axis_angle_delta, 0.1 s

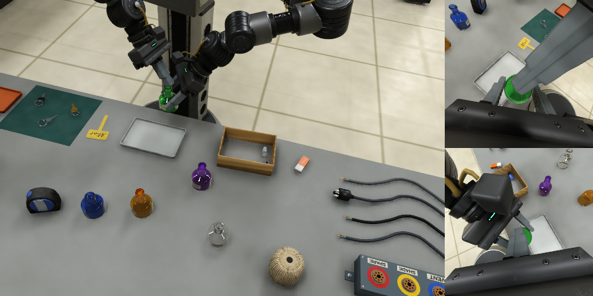R 455 270 982, 3 57 -82, 100 -4 1, 0. L 456 267 918, 43 -51 -75, -76 -65 0, 54. Camera 1121 701 1613, -62 -23 -75, -43 90 8

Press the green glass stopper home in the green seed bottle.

right position: 0.2 -0.3 1.5; rotation: -0.98 0.18 0.00 0.5; gripper: 3.6
left position: -0.1 0.0 0.5; rotation: -0.41 -0.90 -0.13 0.4; gripper: 4.4
